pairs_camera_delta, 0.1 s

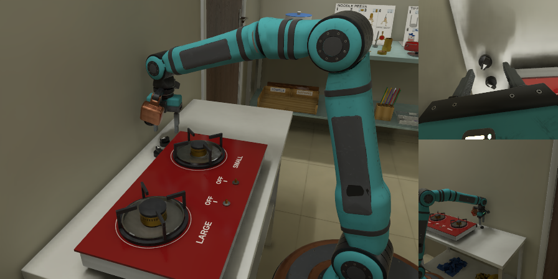R -151 -40 1182, -1 88 47, 99 8 -13, 64. Camera 593, 0 -88 -47

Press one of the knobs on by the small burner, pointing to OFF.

position x=+0 y=+6 z=+4 rotation rx=+0.3 ry=-0.2 rz=-0.4
